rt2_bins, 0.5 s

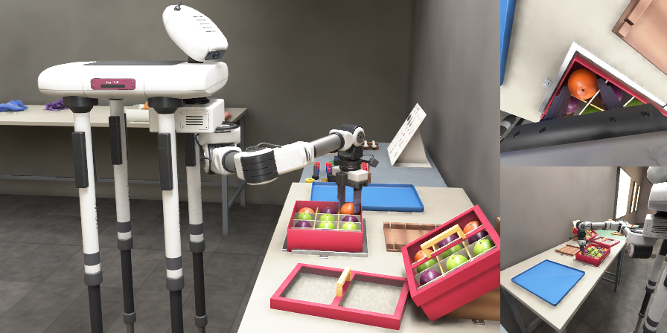R 651 -53 915, 0 0 -100, 69 -73 0, 53. Base. Camera 595 -1858 1481, -13 96 -24, 99 14 -1

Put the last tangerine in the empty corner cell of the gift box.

0 128 128 125 128 128 130 124 128 128 128
